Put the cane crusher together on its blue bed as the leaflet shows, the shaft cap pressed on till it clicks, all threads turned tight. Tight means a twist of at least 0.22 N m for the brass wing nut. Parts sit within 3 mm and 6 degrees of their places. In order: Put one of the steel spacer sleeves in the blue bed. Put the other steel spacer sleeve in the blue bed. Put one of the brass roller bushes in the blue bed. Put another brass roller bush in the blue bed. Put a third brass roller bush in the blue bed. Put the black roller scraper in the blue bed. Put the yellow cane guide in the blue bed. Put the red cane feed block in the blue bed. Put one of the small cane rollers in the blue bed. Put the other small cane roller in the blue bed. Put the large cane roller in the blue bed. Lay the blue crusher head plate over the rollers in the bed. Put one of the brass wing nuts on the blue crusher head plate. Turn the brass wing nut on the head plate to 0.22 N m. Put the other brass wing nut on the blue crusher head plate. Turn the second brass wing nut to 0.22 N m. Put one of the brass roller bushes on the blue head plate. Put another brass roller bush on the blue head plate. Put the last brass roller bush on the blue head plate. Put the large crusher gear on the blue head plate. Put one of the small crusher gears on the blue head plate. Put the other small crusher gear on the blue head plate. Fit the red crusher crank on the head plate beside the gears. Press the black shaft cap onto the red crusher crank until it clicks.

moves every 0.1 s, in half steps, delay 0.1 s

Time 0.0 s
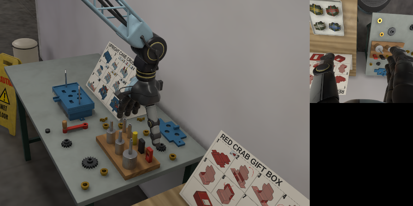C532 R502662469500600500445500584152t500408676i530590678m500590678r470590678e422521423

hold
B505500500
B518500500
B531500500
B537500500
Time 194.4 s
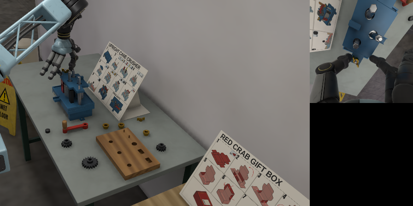C532 R401701631500600499444499417051t500460676i530622660m500534678r470621660e430585530

R473500458500494500500t500502500
R460500473500494500500e498486495
R454498488497494501500t500504499
R454498509499492502500t500505499
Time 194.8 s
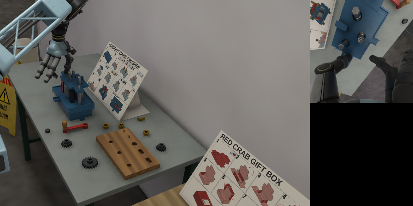C532 R395701624500600500447500415052t500459676i530622660m500534678r470621660e432579526

R460500526500492500500t500505499
R476500539500492500500
R493502546500492500500
R513502546500492500500
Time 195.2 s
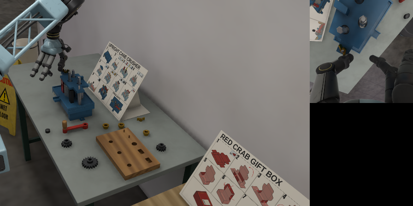C532 R389700629500600499452499412046t500465675i530622660m500534678r470621660e427582530

R530500537500494500500
R542500523500494500500t500497501
R550500509502494501500
R550502489502492501500t500496501
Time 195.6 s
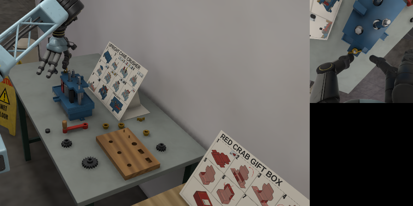C532 R395700636499600499456499410045t500466675i530622660m500534678r470621660e426588534

R545500472501494498500t500496501
R530500457501494498500t500497501
R514498450500494500500t500498500
R493498450500492500500e526476473
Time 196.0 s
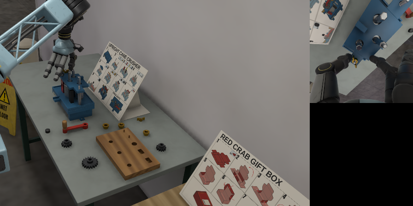C532 R402701630500600500461500408050t500461677i530622660m500534678r470621660e432586529

R478498458500494500500t500501499e514480483
R461500472499494502500t500503499
R454498488497492501500t500504499
R453500506497492501500t500504500
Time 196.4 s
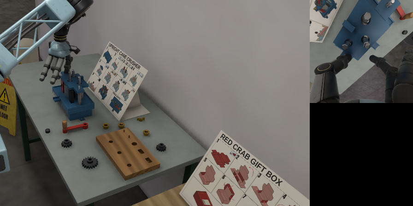C532 R397701623499600500465500406051t500460676i530622660m500534678r470621660e435581525

R460500523500492500500t500504500
R474502538500492500500t500503500
R490500547500492500500
R511502547500494500500
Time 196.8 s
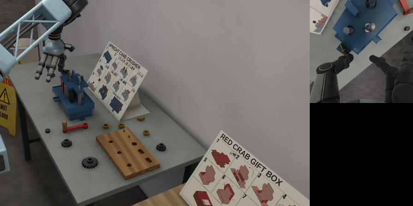C532 R391701628500600499470499405046t500465676i530622660m500534678r470621660e430584529

R528502541500494500500t500498500
R540500522t500497500
R543500505t500496501
R531500497t500496501
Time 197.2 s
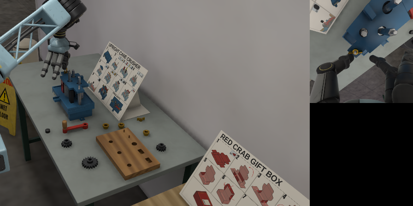C532 R396701635499600498474498403045t500466675i530622660m500534678r470621660e428590533

R515498502t500496501
R506500515t500497500
R504500523
R500500516t500499500i500504496r500504496
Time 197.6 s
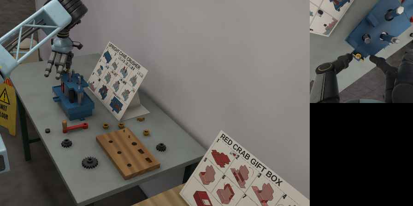C532 R399701637500600499474499404049t500462676i530622660m500534678r470621660e429590533

Rt500501500
hold
Ri500503497r500505496
Rt500502500m500499501r500503497
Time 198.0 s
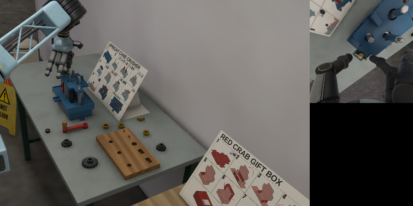C532 R399701638500600499474499404049t500462676i530621660m500534678r470621660e428592534

R503504499503500499500t500505500m500496501r500503497
R505508498t500505500
R506508497503500499500t500505500m500495500
Rt500505500m500494500
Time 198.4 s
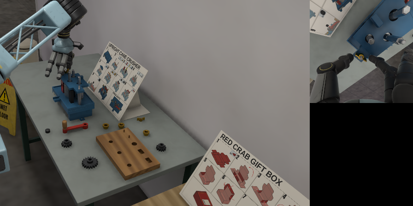C532 R400702638500600500473500404042t500466676i530621661m500531678r470625657e428592534

Rt500505500m500494500
Rt500505500m500494500
Rt500505500m500494500
Rt500505500m500494500
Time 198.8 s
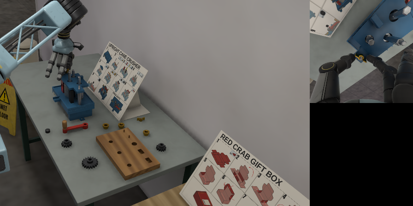C532 R400702638500600501474501404030t500471676i530621661m500524678r470625657e429591533

Rt500501500m500494500
Rm500494500
Rt500499500m500494500
Rt500507498i500503497m500493497r500499501
Rt500516495i500500499m500481491r500494506
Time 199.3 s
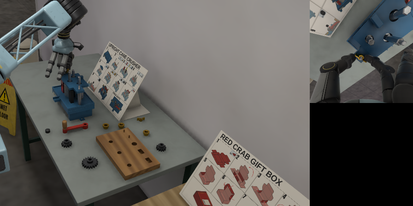C532 R400702638500600501474501404023t500472676i530621661m500518679r470625657e429591533

Rt500525491i500497503m500470484r500493506
R500498500500506500500t500523490i500494505m500468483r500493506
R502498501500532500500t500520492i500494504m500468484r500492506
R502498501500558500500i500493505m500469484r500492506e493494501
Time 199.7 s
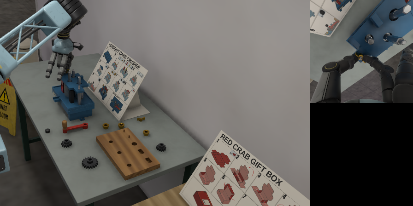C532 R399702638500600500473500404010t500480674i530616664m500513676r470619662e428591533

R502498501500566500500r500492506
R504500500502562501500i500493504r500492505
R504500500500554500500r500492505
R504500500500548500500
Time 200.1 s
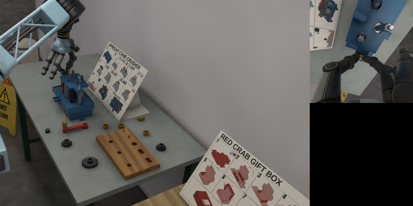C532 R399702638500600500437500423009t500481674i530609669m500513676r470610669e427590534

R504500500501544498500i500494503r500493504
R505500498501542498500i500494503m500469483
R505500498500542500500
R505500498500544500500i500495502r500497501
